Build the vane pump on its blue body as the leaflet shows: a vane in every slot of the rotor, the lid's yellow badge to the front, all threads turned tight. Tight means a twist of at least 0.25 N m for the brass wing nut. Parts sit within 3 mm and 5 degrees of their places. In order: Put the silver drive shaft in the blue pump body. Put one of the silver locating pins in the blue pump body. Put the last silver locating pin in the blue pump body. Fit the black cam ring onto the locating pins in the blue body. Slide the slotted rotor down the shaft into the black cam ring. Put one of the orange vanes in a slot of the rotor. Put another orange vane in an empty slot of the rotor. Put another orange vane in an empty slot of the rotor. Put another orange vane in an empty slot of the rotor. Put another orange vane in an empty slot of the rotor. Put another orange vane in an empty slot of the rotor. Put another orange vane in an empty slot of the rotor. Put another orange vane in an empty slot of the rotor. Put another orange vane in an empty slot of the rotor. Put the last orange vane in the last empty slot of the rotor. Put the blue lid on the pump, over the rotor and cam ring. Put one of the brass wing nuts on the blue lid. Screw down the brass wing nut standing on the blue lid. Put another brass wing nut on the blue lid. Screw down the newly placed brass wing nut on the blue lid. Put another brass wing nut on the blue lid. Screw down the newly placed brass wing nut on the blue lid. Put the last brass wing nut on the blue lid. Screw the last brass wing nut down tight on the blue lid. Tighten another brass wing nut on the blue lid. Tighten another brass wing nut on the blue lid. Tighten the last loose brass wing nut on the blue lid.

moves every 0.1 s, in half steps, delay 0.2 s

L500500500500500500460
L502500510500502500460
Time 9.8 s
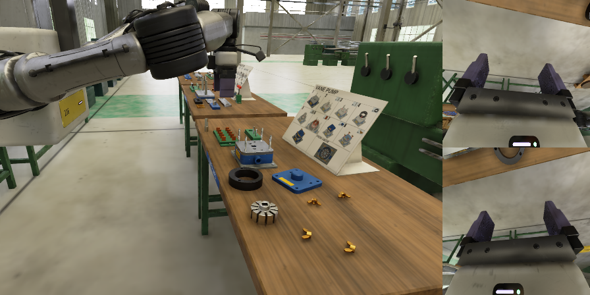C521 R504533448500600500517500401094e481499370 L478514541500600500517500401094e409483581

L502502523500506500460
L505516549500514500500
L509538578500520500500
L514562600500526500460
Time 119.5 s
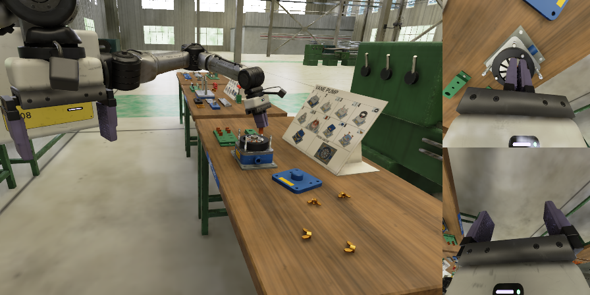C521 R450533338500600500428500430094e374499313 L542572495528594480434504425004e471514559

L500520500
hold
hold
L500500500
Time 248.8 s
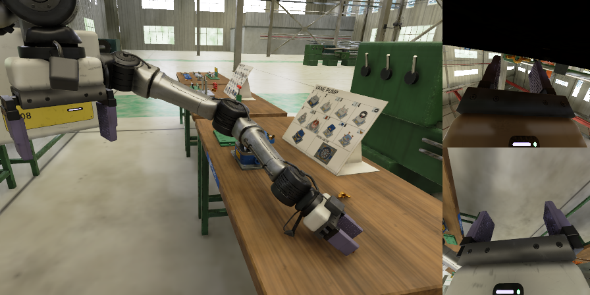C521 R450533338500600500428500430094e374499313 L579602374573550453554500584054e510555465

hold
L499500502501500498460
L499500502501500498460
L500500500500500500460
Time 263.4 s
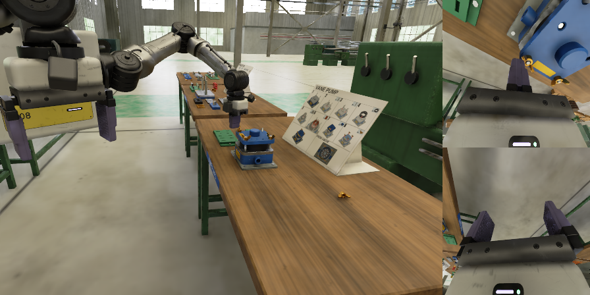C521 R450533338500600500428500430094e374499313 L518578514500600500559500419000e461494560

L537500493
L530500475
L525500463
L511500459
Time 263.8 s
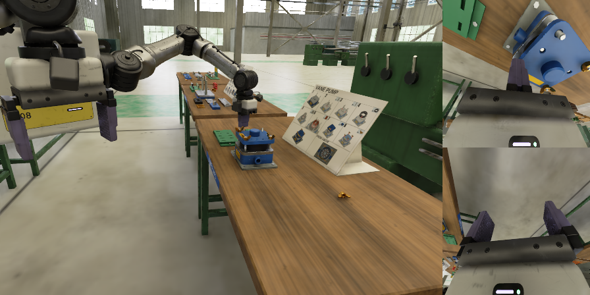C521 R450533338500600500428500430094e374499313 L526578516500600500559500419000e465497559

L491500460
L465502463
L450502465
L450502475
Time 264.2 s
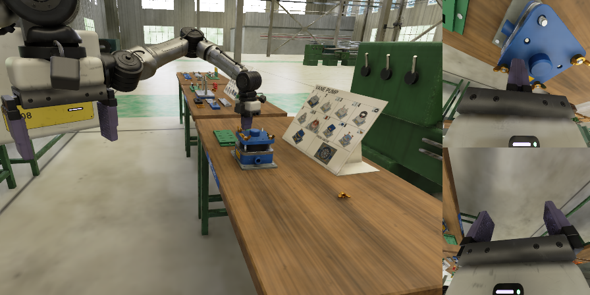C521 R451533338500600500428500430094e374499313 L528577508500600500559500419000e470499557

L461500494
L467500517e469486514
L471500533e464486514
L482500538
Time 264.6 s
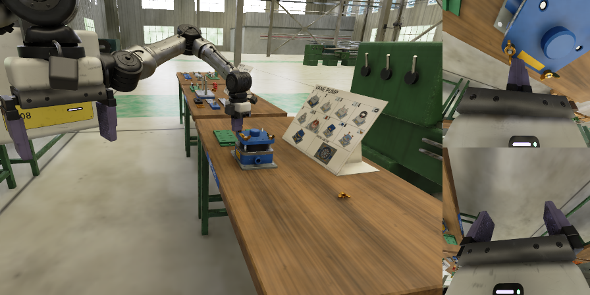C521 R450533338500600500428500430094e374499313 L517578505501600500559499419000e466496558

L495500538
L504500524
hold
hold
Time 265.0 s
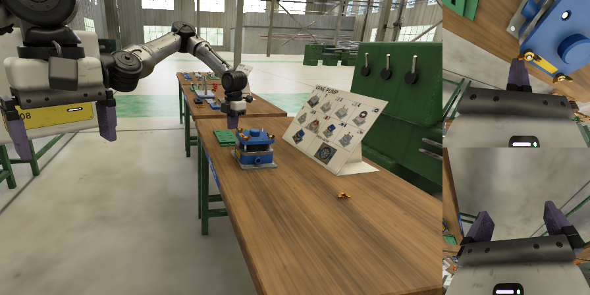C521 R450533338500600500428500430094e374499313 L515578512500600500559500419000e461494560

hold
hold
L503478499500500500540
L506458496498502499540
L519466485497510496540
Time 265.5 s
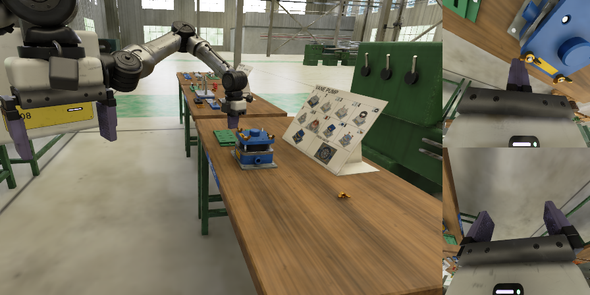C521 R450533338500600500428500430094e374499313 L515578512500600500559500419000e461493560

L535488466495518496540
L555498442493530492540
L574500425490540488540
L583500416489544486537e572560475
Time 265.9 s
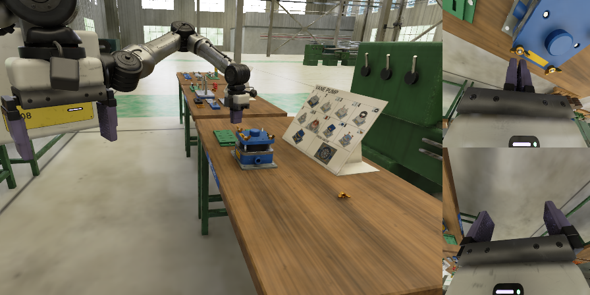C521 R450533338500600500428500430094e374499313 L519572508502600498553497415008e462494559

L587500413488546483500
L588500411489546481500
L588500411489546481500
L588498411492544480500
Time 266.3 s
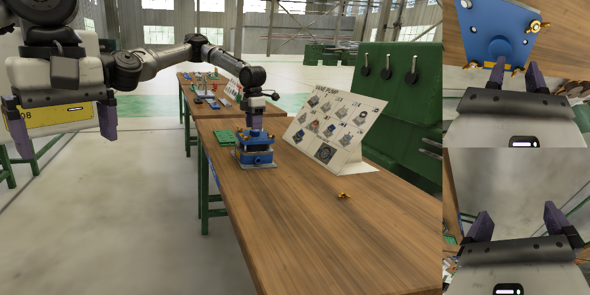C521 R450533338500600500428500430094e374499313 L536572491509599488523486404044e477506554

L588498411493544479500
L587500413494544477500
L587500413494544475500
L588502411495544473500
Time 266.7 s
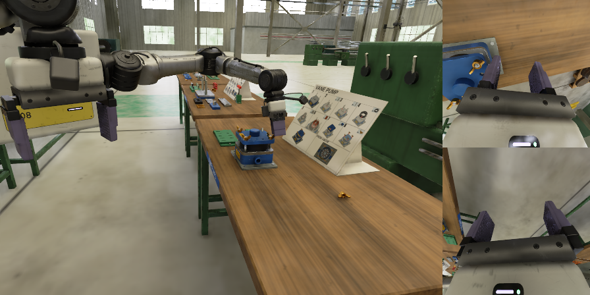C521 R450533338500600500428500430094e374499313 L558571470518595476483479404054e496521539

L588508411496542471500
L587526413499542470500
L587544413499542470500e541550402
L586566415499540470500e536548395
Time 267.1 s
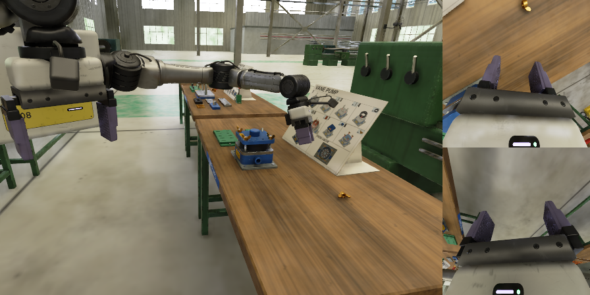C521 R450533338500600500428500430094e374499313 L574572453525591466453481414054e504531526

L581578420499536470500
L564582438501528476500
L544576455502518481500
L524558478502508487500
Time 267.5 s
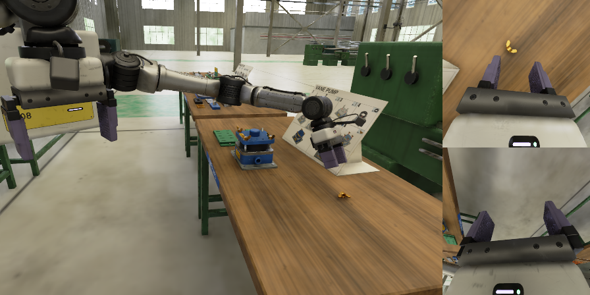C521 R450533338500600500428500430094e374499313 L594587433532584456425494434054e513544497

L509538495
L503520504501500498500
hold
hold
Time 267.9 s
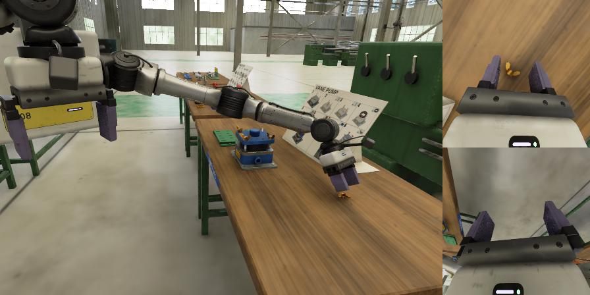C521 R450533338500600500428500430094e374499313 L599597428535582455421500439054e513548491

hold
hold
hold
hold
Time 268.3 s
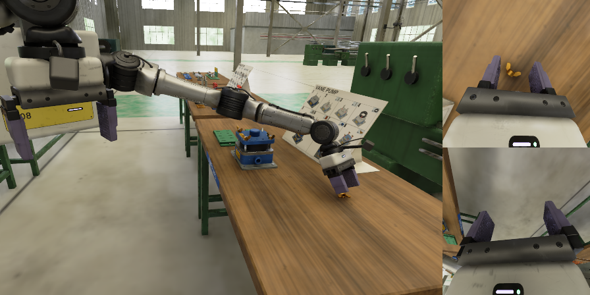C521 R450533338500600500428500430094e374499313 L599598428535582455421500439054e513549490

L502504501
L502512501
L500522500499498502500
L501528498
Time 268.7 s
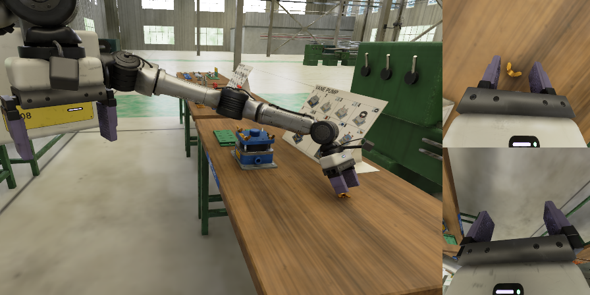C521 R450533338500600500428500430094e374499313 L599599429535582455421500439054e513549490

L503524499500498500500
L502516501
hold
hold
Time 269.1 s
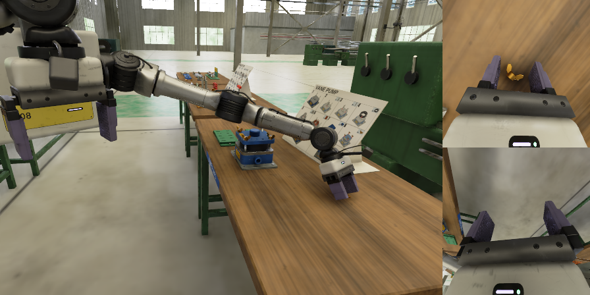C521 R450533338500600500428500430094e374499313 L599604428535582455422500438054e512551488

L498500499500500500460
L500500500500500500460
L500500500500500500460
hold
hold
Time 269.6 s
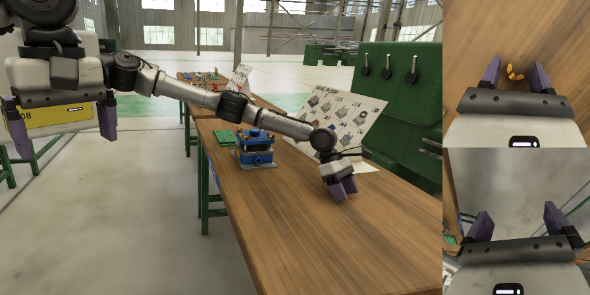C521 R450533338500600500428500430094e374499313 L599604429536582455422500438054e512552488

L500500500500500500460
L500500500500500500462
hold
hold
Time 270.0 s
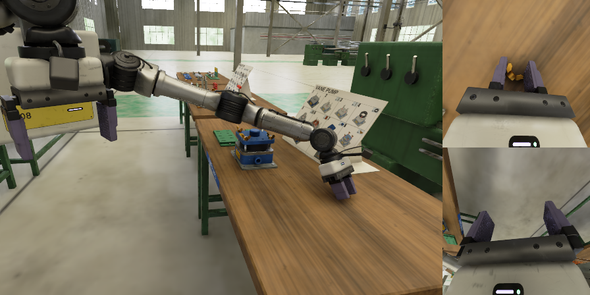C521 R450533338500600500428500430094e374499313 L599604429536582455422500438032e512552488

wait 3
L499484502
L495470506502504501500
L483476521504518502500
L470492534507532504500
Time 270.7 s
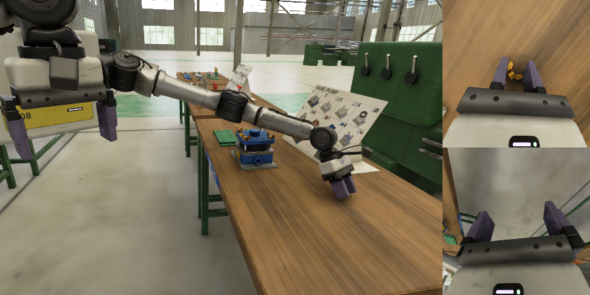C521 R450533338500600500428500430094e374499313 L599602429535582455422500438031e512551488

L456502550510544503500
L445502558509554504500
L442500565506558505500e488484561
L443500563503560504500
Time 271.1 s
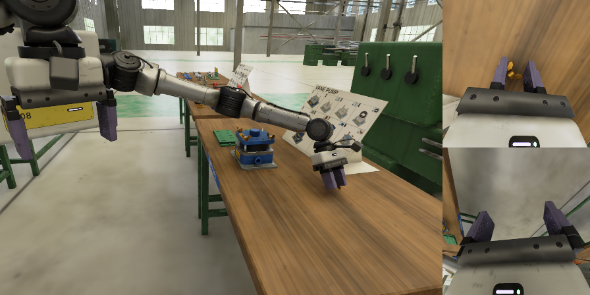C521 R450533338500600500428500430094e374499313 L591600437522585452408502460031e511549497

L443500563500560504500
L441500562496560505500
L441498562492560503500
L446500560490556502500
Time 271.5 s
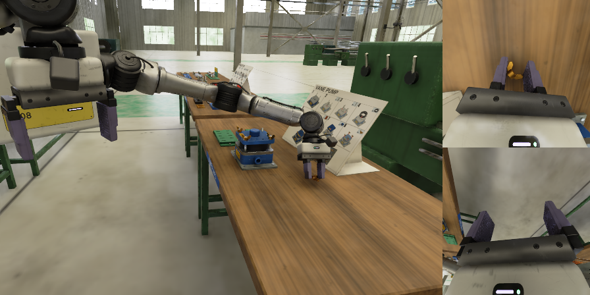C521 R450533338500600500428500430094e374499313 L579600451498586450400499504031e508547509

L457508548490544502500
L470514534492530503500
L483520516495516502500
L496520505
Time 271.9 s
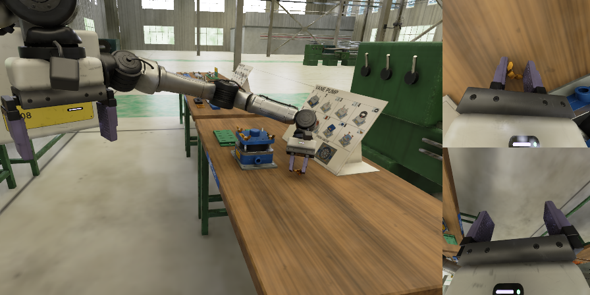C521 R450533338500600500428500430094e374499313 L568601462478583448408500539031e505545518

L500514500
hold
hold
L499502502502500501523
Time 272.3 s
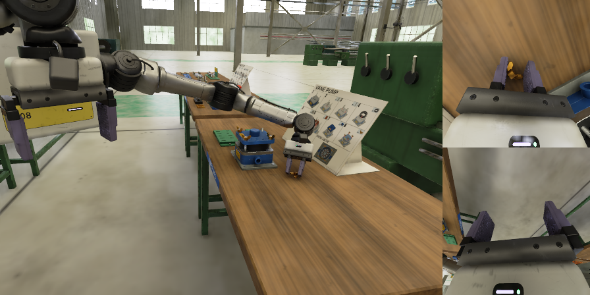C521 R450533338500600500428500430094e374499313 L567604464475582448410500543031e505547518

hold
L500502500500500500500
hold
hold
hold
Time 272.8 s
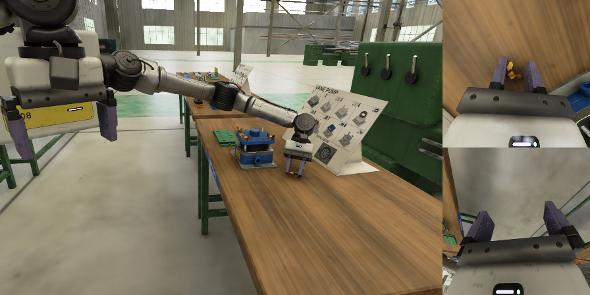C521 R450533338500600500428500430094e374499313 L567605464475582448410500544037e505547517

hold
hold
hold
hold
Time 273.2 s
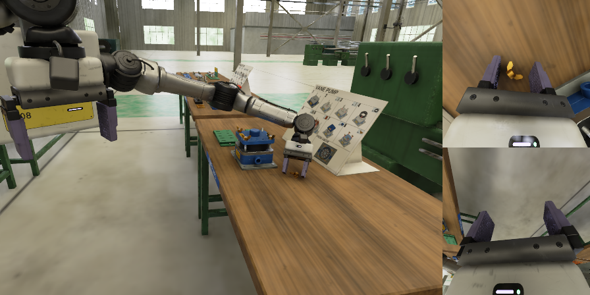C521 R450533338500600500428500430094e374499313 L567605464475582448410500543054e505547517

L500478500502502496500
L500460500506504492500
L503458504515508478500
L505468504526514466500
L505484504534518459500
